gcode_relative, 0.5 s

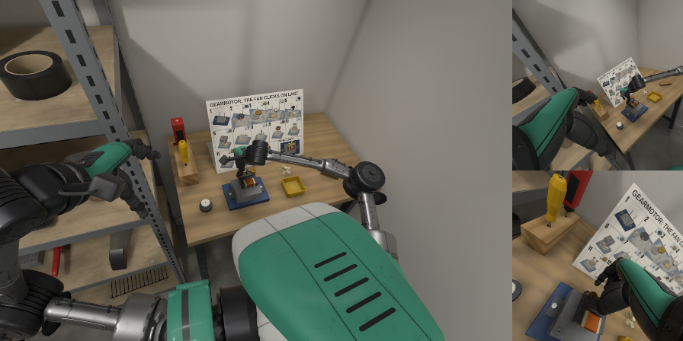R 553 17 115, -1 1 -100, 99 13 -1, 15, tips 28 25 125, 15 66 125, 6 44 74, -10 40 66, -21 40 59. L 276 257 457, 14 -37 -92, -96 17 -22, 96, tips 15 12 123, 21 -106 124, 4 -106 125, -13 -107 122, -28 -104 102. Base. Camera -25 159 850, 59 -22 -77, -21 -97 11

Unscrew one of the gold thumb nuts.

T1 G91 G1 X-32.7 Y0.2 Z0.3 A0.0 B0.0 C0.0 S11.7
T1 M100 (thumb) -2.4 0.7 -0.7
T2 G91 G1 X0.0 Y-0.3 Z0.1
M100 (base) 0.5 -0.6 -0.1
